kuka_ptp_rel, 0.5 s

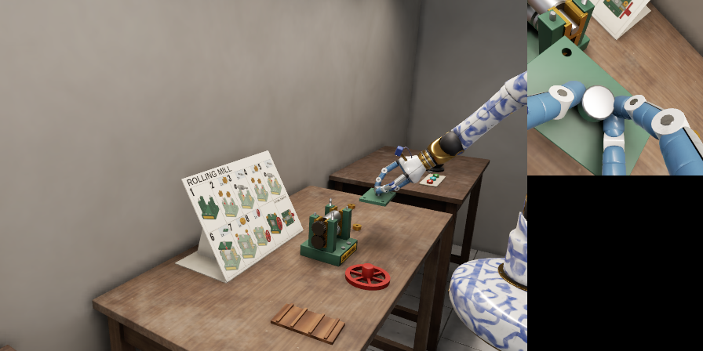R joints 86 32 47 119 61 29 -31, 511 -227 983, 75 26 -61, 33 -94 0, 14, tips 0 -35 146, 4 1 147, -6 2 147. Torso joints 520. Base. Camera 100 1064 1402, 53 -80 -28, -83 -56 1

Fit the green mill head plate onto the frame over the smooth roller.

PTP_REL {A1 3.44, A2 -12.32, A3 18.80, A4 11.06, A5 22.10, A6 -9.61, A7 -3.48}
GRIP(32.5)
